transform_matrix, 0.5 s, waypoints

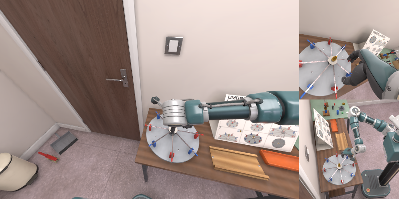R 439 -8 207, -1 2 -100, 88 -48 -1, 61, tips 14 9 124, 24 84 125, 6 84 125, -10 40 66, -21 39 59. Base. Camera 132 27 638, 70 26 -67, 34 -94 0
matrix: 0.478 0.878 -0.005 0.439 0.878 -0.478 0.018 -0.008 0.013 -0.013 -1.000 0.207; gripper: 0.061; thumb: 0.014 0.009 0.124; index: 0.024 0.084 0.125; middle: 0.006 0.084 0.125; ring: -0.010 0.040 0.066; little: -0.021 0.039 0.059
base: 0.000 0.000 0.000

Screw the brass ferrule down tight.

matrix: 0.295 0.955 0.020 0.423 0.956 -0.295 -0.002 -0.010 0.004 0.019 -1.000 0.214; gripper: 0.060; thumb: 0.014 0.008 0.124; index: 0.024 0.085 0.125; middle: 0.006 0.085 0.126; little: -0.021 0.039 0.060
